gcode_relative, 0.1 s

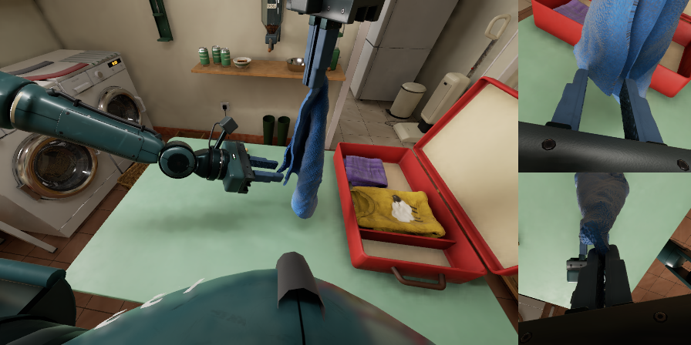R 421 -23 398, 1 2 -100, -80 -60 -2, 4. L 427 23 186, 36 -85 -38, -92 -39 0, 32. Base. Head 9 46. Camera 109 12 507, 69 10 -72, 15 -99 0

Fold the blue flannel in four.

T1 G91 G1 X0.0 Y0.0 Z0.0 A0.0 B0.0 C0.0 S3.5
